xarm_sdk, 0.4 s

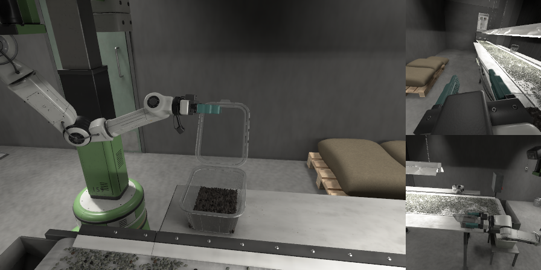R 195 662 1130, 4 100 -4, 96 -3 29, 70. Camera 1013 731 1406, -90 -13 -42, -14 99 -2
arm.set_servo_cartesian([195.1, 661.7, 1129.8, 96.9, -72.9, 170.9])
arm.set_gripper_position(634)

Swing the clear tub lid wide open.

arm.set_servo_cartesian([156.8, 663.2, 1057.6, 92.5, -55.6, 174.9])
